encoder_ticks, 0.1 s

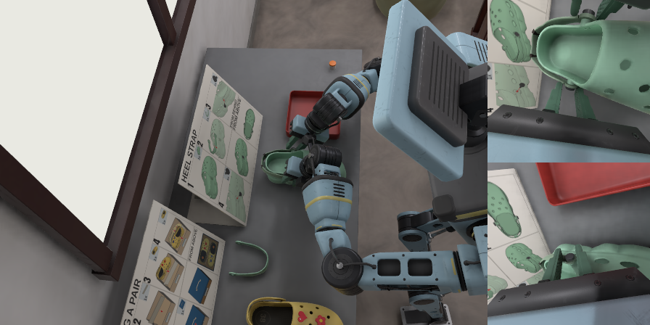R joints 58 42 -35 126 -147 95 144, 505 -233 66, 51 4 -86, -86 10 -51, 25. L joints 101 1 -87 92 43 -83 -8, 520 -110 67, 48 -16 -86, -86 10 -49, 25. Torso joints 372. Base. Camera 475 583 1341, 13 -51 -85, -99 -3 -13
2709,2522,1651,3486,379,3123,3682,25,3201,2064,1059,3089,2541,1106,1954,25,372,0,0,2048

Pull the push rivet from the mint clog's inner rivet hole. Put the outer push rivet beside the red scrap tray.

2709,2522,1651,3486,379,3124,3682,2,3201,2064,1059,3089,2541,1105,1954,0,372,0,0,2048
